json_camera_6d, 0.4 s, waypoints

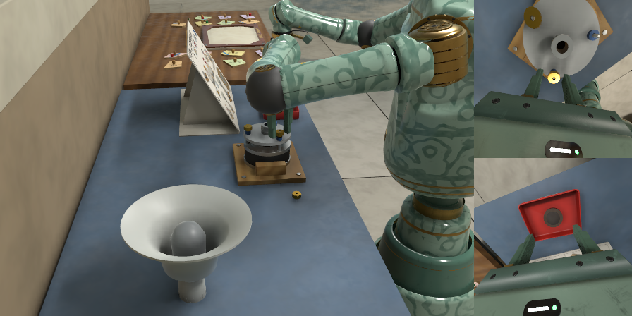R 148 -273 1686, 1 88 48, -1 48 -88, 75. L 112 -71 1314, 2 88 48, 83 -28 48, 38. Base. Camera 688, -1 -88 -47
{"right": {"position": [0.148, -0.273, 1.686], "rotation": [1.000, -0.006, -0.016, -0.011, 0.479, -0.878], "gripper": 0.075}, "left": {"position": [0.112, -0.071, 1.314], "rotation": [-0.554, -0.390, 0.736, 0.832, -0.276, 0.480], "gripper": 0.038}, "base": [0.000, 0.000, 0.000]}

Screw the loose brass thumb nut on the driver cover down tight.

{"right": {"position": [0.148, -0.273, 1.686], "rotation": [1.000, -0.004, -0.016, -0.012, 0.481, -0.877], "gripper": 0.075}, "left": {"position": [0.111, -0.072, 1.314], "rotation": [-1.000, 0.014, 0.003, -0.004, -0.477, 0.879], "gripper": 0.038}, "base": [0.000, 0.000, 0.000]}
